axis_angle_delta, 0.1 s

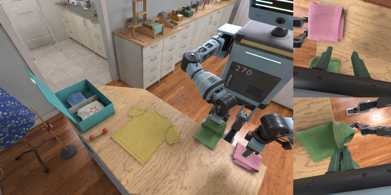R 410 -12 115, -23 0 -97, -97 -2 23, 7. L 496 174 149, 0 1 -100, 100 0 0, 46. Base. Camera 1064 49 818, -51 -50 -70, -70 72 0

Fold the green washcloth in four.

right position: 2.1 0.0 -0.5; rotation: -0.06 1.00 0.00 4.6; gripper: 0.6
left position: 0.0 0.0 0.0; rotation: -0.11 0.94 -0.33 0.1
